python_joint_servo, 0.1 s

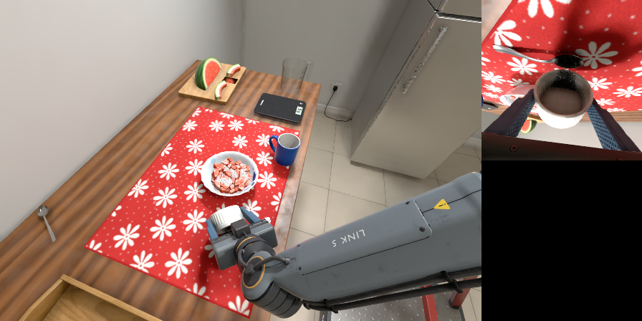R joints -22 39 102 -75 49 127, 762 68 77, 52 -57 -64, 74 68 -1, 87. Torso joints 528. Camera 650 326 636, 20 -63 -75, -94 -33 3
arm.servo_j([-0.388, 0.676, 1.780, -1.301, 0.853, 2.213])
arm.gripper.move(0.087)
torso.move(0.528)

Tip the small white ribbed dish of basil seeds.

arm.servo_j([-0.389, 0.675, 1.780, -1.301, 0.855, 2.213])
arm.gripper.move(0.078)
